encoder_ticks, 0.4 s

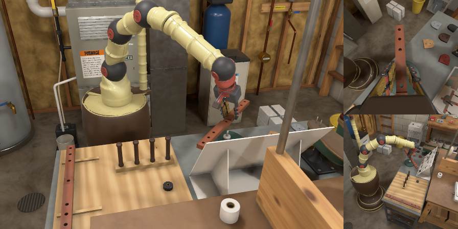R joints -14 21 28 62 28 77 -110, 634 279 136, -21 42 -88, 90 43 -1, 31. Torso joints 41. Base. Camera 1447 -495 793, -73 44 -52, 51 86 1
1894,2283,2372,2755,2371,2923,794,31,41,0,0,2048

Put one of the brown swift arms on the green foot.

1878,2297,2386,2757,2380,2893,778,21,41,0,0,2048
